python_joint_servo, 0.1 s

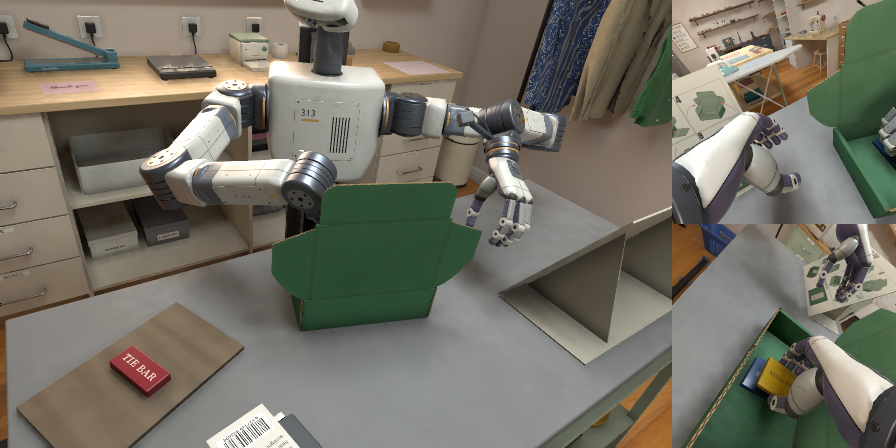R joints 81 19 -66 79 101 -80 -39, 552 27 54, 0 0 -100, -13 99 0, 45, tips 15 16 124, 21 76 126, 4 76 126, -13 76 122, -27 71 109. L joints 95 73 -75 124 68 -70 76, 535 260 138, 22 -33 -92, -95 -27 -14, 55, tips 15 -12 124, 21 -82 125, 4 -82 125, -13 -82 121, -28 -85 110. Torso joints 552. Base. Camera 1174 -130 562, -83 15 -54, 11 99 10
right.servo_j([1.421, 0.327, -1.158, 1.379, 1.759, -1.395, -0.678])
right.gripper.move(0.045)
right.move_thumb(0.015, 0.016, 0.124)
right.move_index(0.021, 0.076, 0.126)
right.move_middle(0.004, 0.076, 0.126)
right.move_ring(-0.013, 0.076, 0.122)
right.move_little(-0.027, 0.071, 0.109)
left.servo_j([1.660, 1.270, -1.311, 2.161, 1.179, -1.222, 1.333])
left.gripper.move(0.055)
left.move_thumb(0.015, -0.012, 0.124)
left.move_index(0.021, -0.082, 0.125)
left.move_middle(0.004, -0.082, 0.125)
left.move_ring(-0.013, -0.082, 0.121)
left.move_little(-0.028, -0.085, 0.110)
torso.move(0.552)
base.move(0.000, 0.000, 0.000)

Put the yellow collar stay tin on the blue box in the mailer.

right.servo_j([1.389, 0.331, -1.166, 1.390, 1.738, -1.370, -0.689])
right.gripper.move(0.030)
right.move_thumb(0.016, 0.033, 0.121)
right.move_index(0.021, 0.068, 0.124)
right.move_middle(0.004, 0.071, 0.124)
right.move_ring(-0.013, 0.075, 0.121)
left.servo_j([1.659, 1.270, -1.312, 2.162, 1.178, -1.221, 1.333])
left.move_index(0.021, -0.081, 0.125)
